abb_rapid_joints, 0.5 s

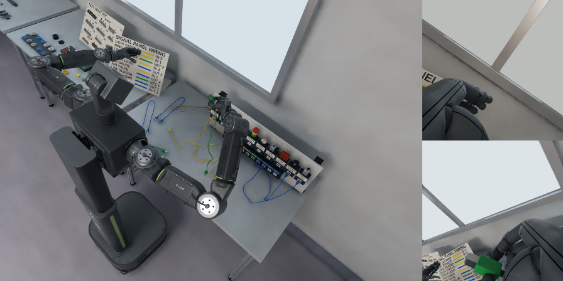R joints 106 88 -65 114 139 -61 65, 385 -238 606, -14 96 -26, 98 8 -20, 4, tips 14 25 91, 16 46 93, 6 38 53, -8 36 47, -18 35 43. L joints 79 101 -88 113 148 -7 20, 507 402 386, 55 -79 -26, -82 -57 0, 81, tips 13 10 103, 18 -89 104, 3 -90 105, -11 -90 102, -24 -88 86. Torso joints 799. Base. Camera -277 -697 1390, 51 32 -79, 66 -74 13
T_ROB_R: MoveAbsJ [105.7,88.2,-65.1,113.7,139.3,-61.2,64.9], vmax, fine, tool0;
T_ROB_R: g_MoveTo 4.0;
T_ROB_R: Set_thumb [14.0,25.5,90.9];
T_ROB_R: Set_index [16.1,46.3,93.1];
T_ROB_R: Set_middle [5.6,37.8,52.6];
T_ROB_R: Set_ring [-8.3,36.3,46.9];
T_ROB_R: Set_little [-18.1,35.0,43.0];
T_ROB_L: MoveAbsJ [79.3,101.3,-88.0,112.6,148.3,-6.6,20.2], vmax, fine, tool0;
T_ROB_L: g_MoveTo 80.6;
T_ROB_L: Set_thumb [12.6,10.4,103.3];
T_ROB_L: Set_index [17.7,-89.1,104.2];
T_ROB_L: Set_middle [3.3,-89.6,105.2];
T_ROB_L: Set_ring [-10.5,-90.1,102.1];
T_ROB_L: Set_little [-23.7,-87.9,85.7];
Set_torso [798.5];
Set_base [0.0,0.0,0.0];

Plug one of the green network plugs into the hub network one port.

T_ROB_R: MoveAbsJ [101.3,100.0,-78.3,116.5,144.1,-59.0,43.1], vmax, fine, tool0;
T_ROB_R: g_MoveTo 0.0;
T_ROB_R: Set_thumb [16.3,38.6,84.7];
T_ROB_R: Set_index [18.1,32.0,83.7];
T_ROB_R: Set_middle [5.6,37.8,52.5];
T_ROB_R: Set_ring [-8.4,36.5,46.8];
T_ROB_R: Set_little [-17.6,34.2,43.8];
T_ROB_L: MoveAbsJ [77.2,101.4,-85.9,112.7,148.7,-6.5,20.2], vmax, fine, tool0;
Set_torso [796.3];
Set_base [0.0,-0.1,0.0];
